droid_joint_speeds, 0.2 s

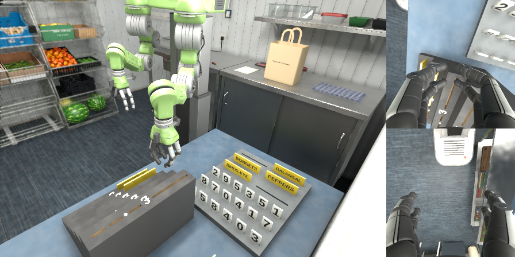R joints -33 -57 94 81 105 165 47, 314 -48 162, 0 0 -100, 0 100 0, 126, tips 18 -74 147, 18 74 147, -18 74 147, -18 -74 147. L joints 36 -12 84 40 58 -146 -53, 430 456 152, 0 1 -100, -26 97 1, 16, tips 18 16 146, 18 -16 146, -18 -15 147, -18 15 146. Torso joints 768. Base. Camera 819 969 678, -61 -60 -52, -72 70 4

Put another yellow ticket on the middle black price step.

[0.01, -0.02, 0.06, -0.04, 0.02, -0.02, 0.01, 0.00, 0.000, 0.000, 0.000, 0.000, 0.000, 0.000, 0.000, 0.000, 0.000, 0.000, 0.000, 0.000, 0.48, -0.58, 0.44, 0.19, 0.11, -0.13, 0.47, 0.87, 0.000, 0.000, 0.000, 0.000, 0.000, 0.000, 0.000, 0.000, 0.000, 0.000, 0.000, 0.000, -0.007, 0.000, 0.000, 0.00]
